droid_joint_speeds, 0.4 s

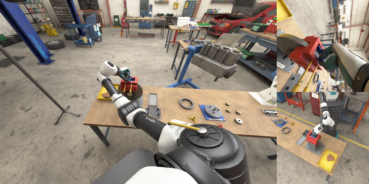R joints 52 -4 54 -52 -91 21, 602 -339 286, -36 -48 -80, 78 -62 3, 2, tips 16 38 124, 24 55 126, 7 55 126, -10 43 56, -22 42 51. Torso joints 403. Base. Head -35 44. Camera 65 -51 748, 57 -41 -71, -58 -81 1

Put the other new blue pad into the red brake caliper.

[0.00, 0.00, -0.01, 0.00, 0.00, 0.00, 0.75, -0.003, -0.026, 0.000, 0.001, 0.033, 0.001, 0.000, 0.033, -0.001, 0.000, 0.000, 0.011, -0.001, 0.000, 0.008, 0.000, 0.000, 0.000, 0.000, 0.00, 0.00]
